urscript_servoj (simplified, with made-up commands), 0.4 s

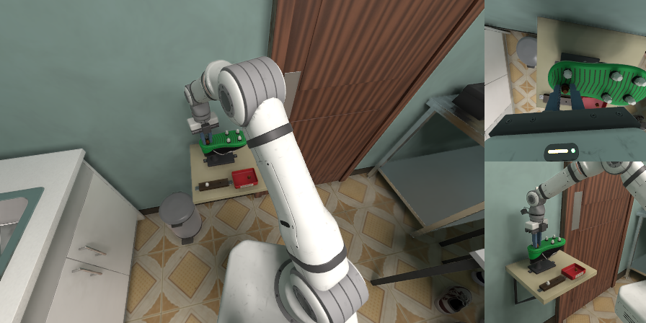R joints -40 43 82 0 56 5, 541 397 157, -1 -1 -100, 56 -83 0, 18. Torso joints 425. Camera -2 161 749, 60 9 -79, 15 -99 0
servoj([-0.6915, 0.7512, 1.4293, -0.0040, 0.9721, 0.0946])
rq_move(213)
set_torso([0.425])

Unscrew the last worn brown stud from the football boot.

servoj([-0.6900, 0.7485, 1.4348, -0.0002, 0.9651, 0.9982])
